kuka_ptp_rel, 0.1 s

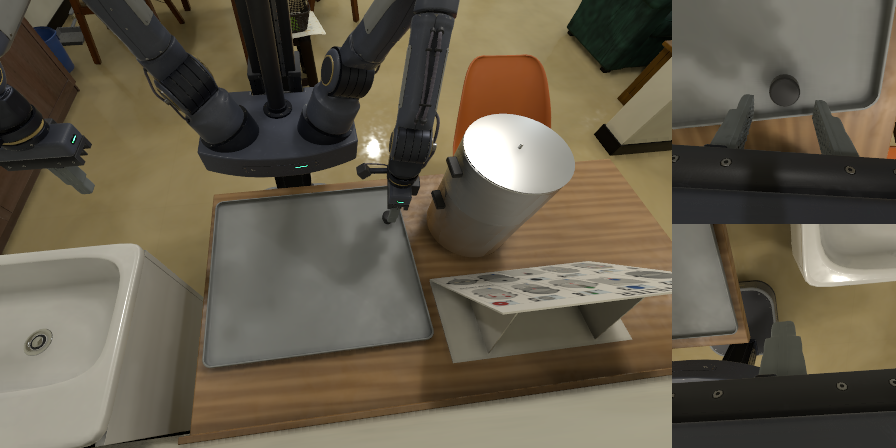R joints -40 7 -48 94 -15 79 -5, 399 -319 290, 0 0 -100, 0 -100 0, 0. L joints 12 20 1 122 -33 39 93, 365 284 73, 0 0 -100, -98 19 0, 55. Torso joints 519. Base. Camera 784 89 735, -50 6 -86, 11 99 1

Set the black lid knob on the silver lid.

R: GRIP(0.1)
L: PTP_REL {A1 -0.01, A2 0.67, A3 -0.30, A4 0.11, A5 -0.43, A6 -0.78, A7 0.35}
